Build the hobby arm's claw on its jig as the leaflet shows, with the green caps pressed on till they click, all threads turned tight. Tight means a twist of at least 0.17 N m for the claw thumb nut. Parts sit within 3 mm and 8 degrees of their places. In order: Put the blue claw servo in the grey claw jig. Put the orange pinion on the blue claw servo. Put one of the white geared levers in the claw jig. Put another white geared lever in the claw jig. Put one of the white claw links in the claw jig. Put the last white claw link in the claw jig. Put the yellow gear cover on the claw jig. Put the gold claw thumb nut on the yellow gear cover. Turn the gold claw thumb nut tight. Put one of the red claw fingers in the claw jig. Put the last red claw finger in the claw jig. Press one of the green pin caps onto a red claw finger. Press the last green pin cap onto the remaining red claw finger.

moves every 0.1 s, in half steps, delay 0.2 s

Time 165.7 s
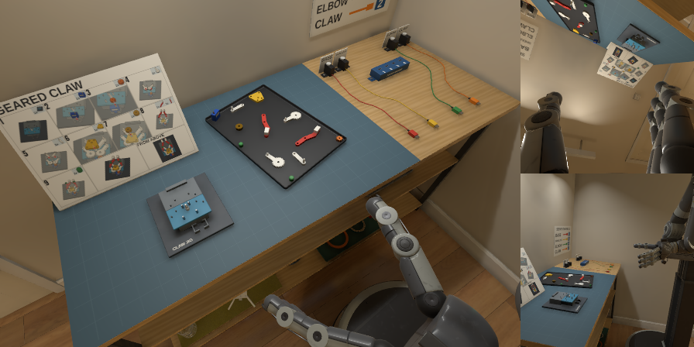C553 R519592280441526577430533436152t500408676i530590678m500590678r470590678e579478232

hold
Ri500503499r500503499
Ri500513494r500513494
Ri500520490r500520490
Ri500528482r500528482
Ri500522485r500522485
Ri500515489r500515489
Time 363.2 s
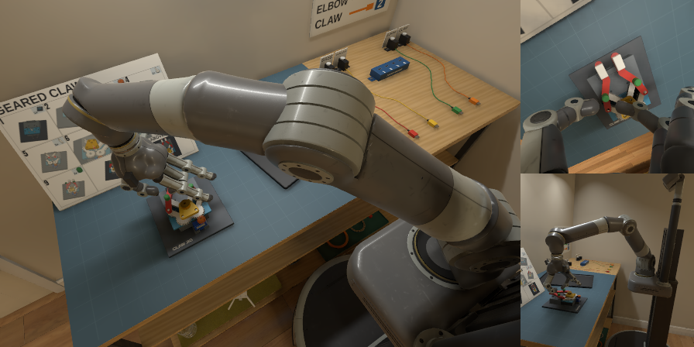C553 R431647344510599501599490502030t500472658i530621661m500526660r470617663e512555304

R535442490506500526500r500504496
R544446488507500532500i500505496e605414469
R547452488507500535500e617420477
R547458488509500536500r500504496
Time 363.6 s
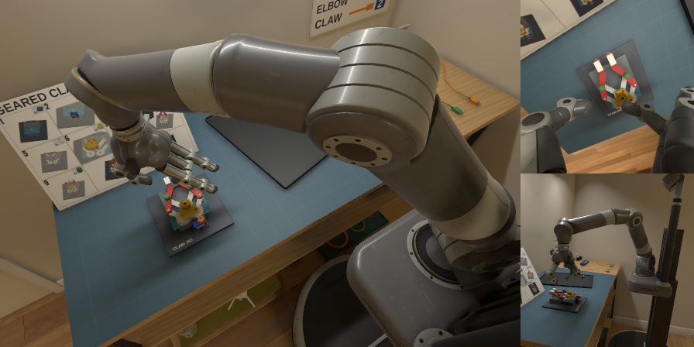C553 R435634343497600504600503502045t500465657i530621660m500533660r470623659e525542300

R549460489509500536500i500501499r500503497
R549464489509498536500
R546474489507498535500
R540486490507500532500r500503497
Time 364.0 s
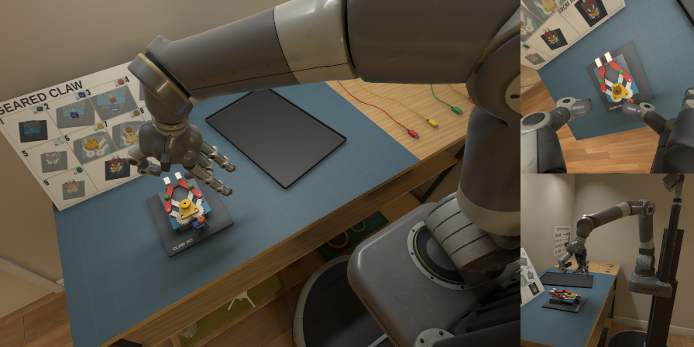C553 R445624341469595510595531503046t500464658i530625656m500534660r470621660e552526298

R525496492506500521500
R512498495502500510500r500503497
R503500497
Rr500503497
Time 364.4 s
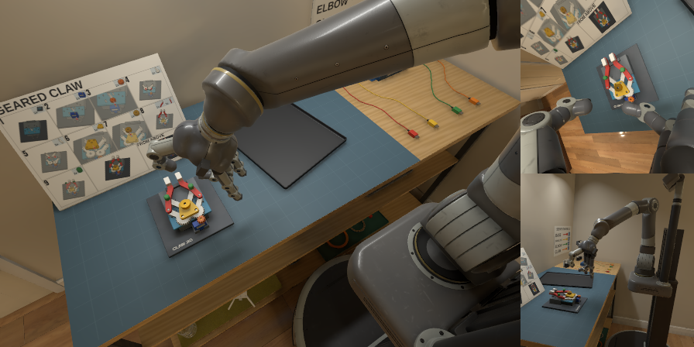C553 R453620339448584514585552506046t500464658i530625657m500534660r470620662e575520305

R500500500r500503497
Rr500503497
Rr500503497
hold
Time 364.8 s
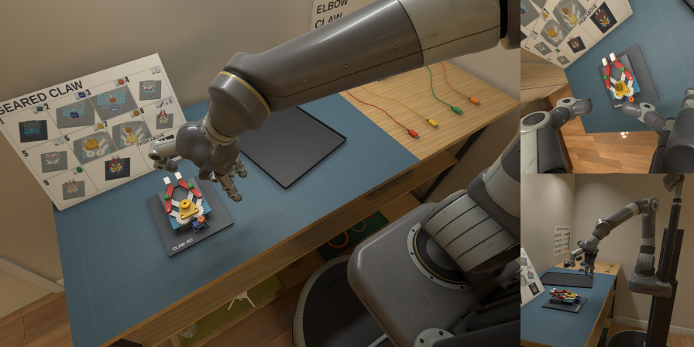C553 R454620338447584514585553506046t500464658i530625657m500534660r470617663e576520305

Rr500505496
hold
hold
Rr500505496
Rr500505496
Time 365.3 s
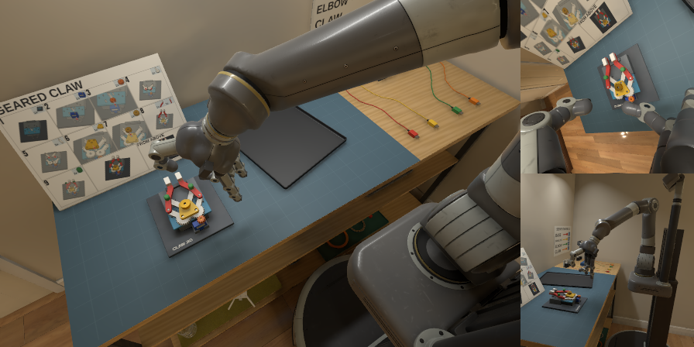C553 R454620338447584514585553505046t500464658i530625657m500534660r470619662e576520305

hold
hold
hold
hold
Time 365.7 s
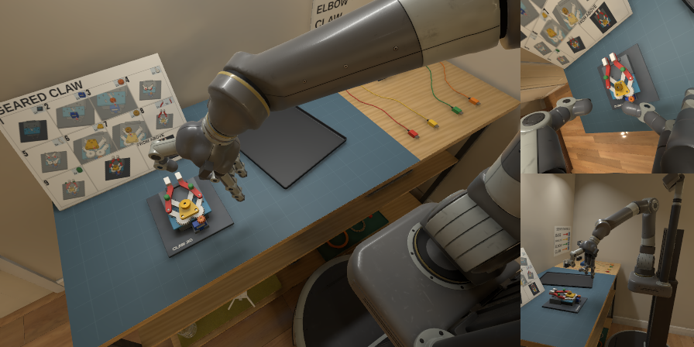C553 R454620338447584514585553506046t500464658i530625657m500534660r470624658e576520305

hold
hold
hold
hold
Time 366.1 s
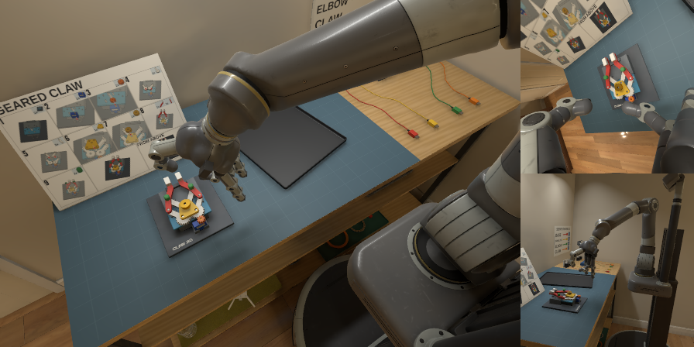C553 R454620338447584514585553506046t500464658i530625657m500534660r470625657e576520305

done
